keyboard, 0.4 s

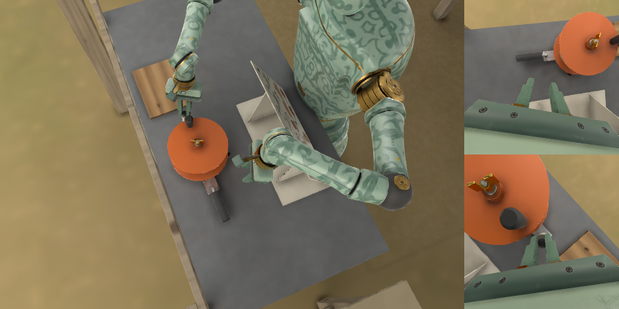R -138 1157 597, -6 93 -35, -99 -2 14, 15. L 64 1054 350, -34 94 -1, -4 0 100, 32. Base. Camera 1276, 2 93 36, 100 -2 0

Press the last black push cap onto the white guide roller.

R> r14 x14
